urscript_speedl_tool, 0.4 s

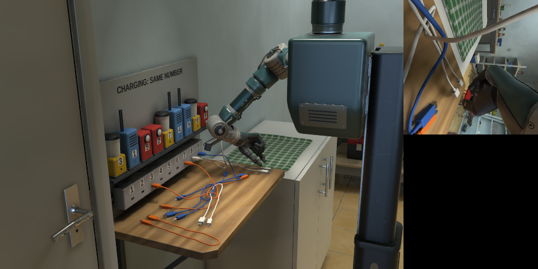R 204 578 1528, 62 70 -35, 48 0 88, 13, tips 15 27 124, 15 66 126, 6 44 74, -10 40 66, -21 39 59. Base. Camera 625, -1 29 96, 100 3 0

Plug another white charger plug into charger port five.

speedl(in_tool([0.003, 0.001, 0.002, -0.01, 0.01, -0.01]), a=5)
rq_move(221)
set_thumb([0.000, 0.000, 0.000])
set_index([0.000, 0.000, 0.000])
set_middle([0.000, 0.000, 0.000])
set_ring([0.000, 0.000, 0.000])
set_little([0.000, 0.000, 0.000])
set_base([0.000, 0.000, 0.000])
